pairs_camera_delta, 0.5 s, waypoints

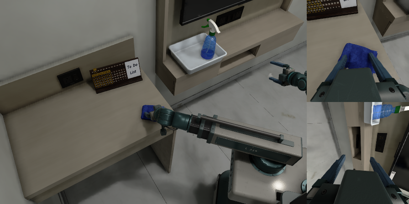R 645 -170 1351, -25 -36 90, -12 -91 -40, 79. L 1 49 1261, -21 -5 98, 95 -26 19, 70. Camera 1068, 0 -60 -80

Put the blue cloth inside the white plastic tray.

R: position x=+0 y=+0 z=+0 rotation rx=+0.1 ry=+0.0 rz=+0.0 | L: position x=+0 y=+1 z=+0 rotation rx=-0.3 ry=+0.0 rz=+0.0 grip=-19
